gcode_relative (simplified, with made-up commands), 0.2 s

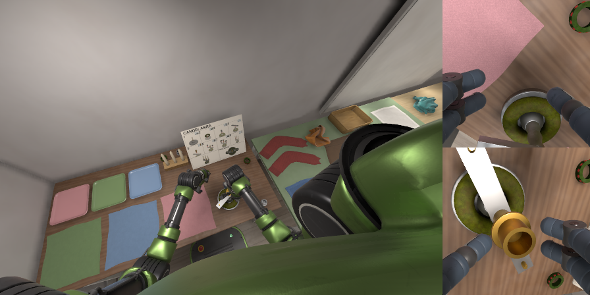R 333 -163 182, 30 7 -95, 93 21 31, 44, tips 0 -31 145, 12 30 147, -12 30 146. L 425 -33 167, 0 0 -100, 60 -80 0, 55, tips 0 37 145, 12 -36 146, -12 -35 146. Base. Head -20 58. Camera 97 -24 1073, 50 -18 -85, -34 -94 0

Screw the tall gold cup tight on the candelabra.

T1 G91 G1 X0.2 Y-0.8 Z-0.4 A0.2 B0.0 C15.3 S44.2
T2 G91 G1 X0.0 Y0.0 Z0.0 A0.0 B0.0 C0.0 S55.5
